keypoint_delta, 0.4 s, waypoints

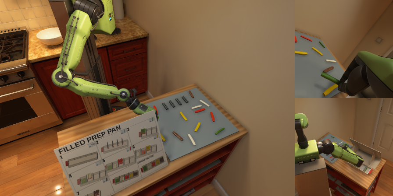R 25 729 563, 30 94 -14, 84 -33 -43, 0, tips 15 37 124, 16 54 126, 7 45 64, -10 42 57. Base. Camera 830, -1 69 72, 100 1 0

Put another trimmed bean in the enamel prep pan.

R437496480512495564516495578t501508497i501492497m500500500r500500500
